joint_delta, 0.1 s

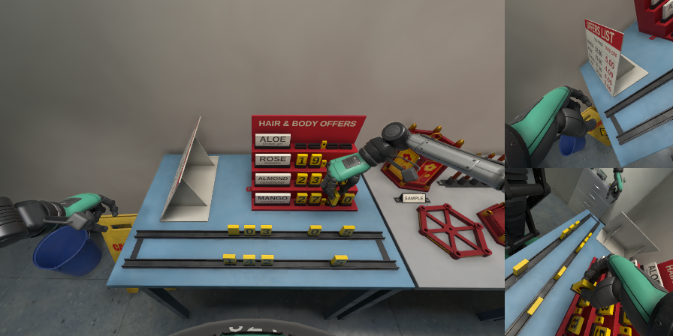R joints 60 56 -75 78 114 -69 -84, 459 -249 168, -1 0 -100, -7 100 0, 7, tips 15 35 124, 24 57 125, 6 57 125, -10 43 56, -22 41 51. L joints 58 102 -91 128 39 -33 55, 346 378 186, 0 0 -100, -100 0 0, 5, tips 15 -39 124, 21 -82 125, 6 -37 72, -10 -40 66, -22 -39 60. Torso joints 428. Base. Head 0 46. Camera 83 0 668, 69 0 -72, 0 -100 0

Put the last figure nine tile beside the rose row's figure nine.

R498516512506478588635493t501512496i499495498m499496498r500499500l501499501 L500500500500500500500499t500499499i500500500m500500500r500499499l500500500 B500500500
